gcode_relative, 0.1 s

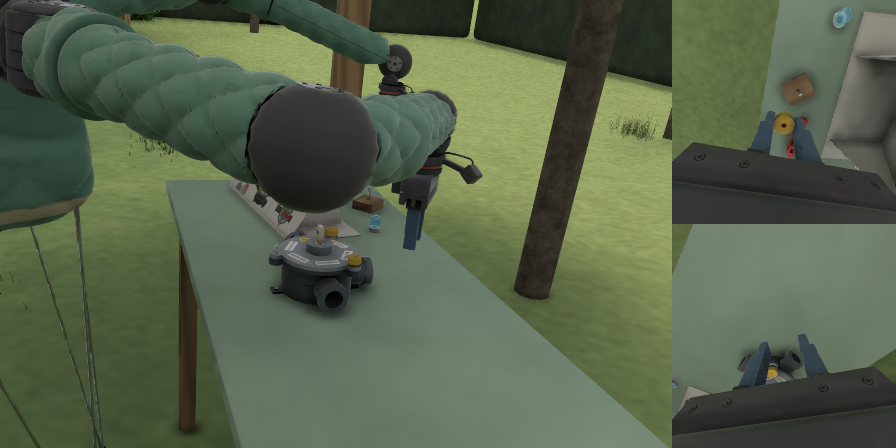R 569 -526 182, 0 0 -100, -81 -58 0, 40. L 979 4 185, 0 0 -100, -95 33 0, 26. Base. Camera -203 -1248 596, 60 72 -36, 79 -61 9

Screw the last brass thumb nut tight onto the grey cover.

T2 G91 G1 X-10.9 Y-24.6 Z0.8 A0.2 B-0.2 C-1.6 S0.3
